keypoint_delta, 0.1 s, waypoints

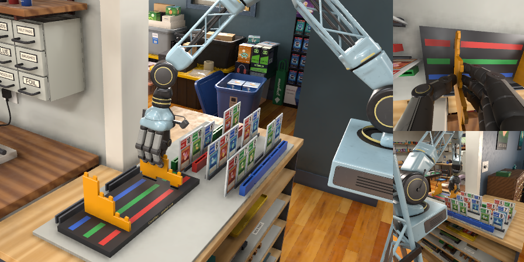R -101 626 1192, -7 99 -13, -51 -15 -85, 2, tips 0 -14 175, 30 11 177, 0 11 177, -30 11 178. Base. Camera 743, 2 40 92, 100 -5 0

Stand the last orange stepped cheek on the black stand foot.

R502505500495500497500501505t500529484i500485493m500486494r500485493 B501500500
